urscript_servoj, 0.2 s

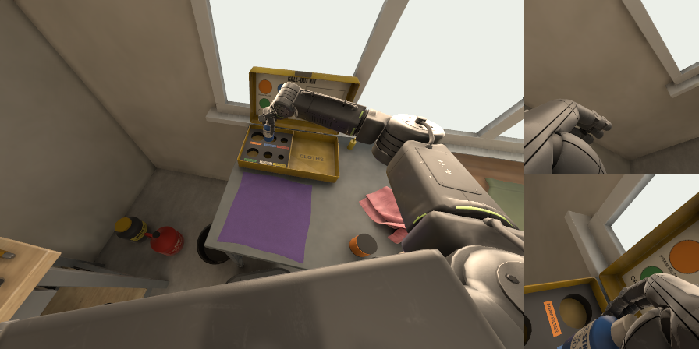R joints 74 32 -82 81 52 -58 44, 644 -114 126, 0 1 -100, 98 21 0, 34, tips 11 12 104, 20 59 105, 6 59 105, -9 36 47, -18 35 43. L joints 4 137 20 89 130 -73 14, 446 354 565, 0 0 -100, -100 0 0, 81, tips 13 10 103, 18 -89 104, 3 -90 105, -11 -90 102, -24 -88 86. Torso joints 736. Base. Head -9 56. Camera 124 -10 594, 55 -8 -83, -15 -99 0
servoj([1.2943, 0.5566, -1.4356, 1.4170, 0.9102, -1.0149, 0.7706]) # right
rq_move(147) # right
set_thumb([0.011, 0.012, 0.104]) # right
set_index([0.020, 0.059, 0.105]) # right
set_middle([0.006, 0.059, 0.105]) # right
set_ring([-0.009, 0.036, 0.047]) # right
set_little([-0.018, 0.035, 0.043]) # right
servoj([0.0726, 2.3825, 0.3552, 1.5457, 2.2720, -1.2733, 0.2490]) # left
rq_move(0) # left
set_thumb([0.013, 0.010, 0.103]) # left
set_index([0.018, -0.089, 0.104]) # left
set_middle([0.003, -0.090, 0.105]) # left
set_ring([-0.011, -0.090, 0.102]) # left
set_little([-0.024, -0.088, 0.086]) # left
set_torso([0.736])
set_base([0.000, 0.000, 0.0000])
set_head([-0.1487, 0.9807])

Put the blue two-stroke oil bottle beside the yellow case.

servoj([1.2769, 0.4805, -1.4281, 1.2362, 0.8500, -1.0112, 0.8538]) # right
rq_move(193) # right
set_thumb([0.015, 0.036, 0.099]) # right
set_index([0.019, 0.047, 0.102]) # right
set_middle([0.006, 0.049, 0.101]) # right
set_ring([-0.009, 0.036, 0.046]) # right
set_little([-0.018, 0.034, 0.044]) # right
set_base([0.000, 0.000, -0.0001])
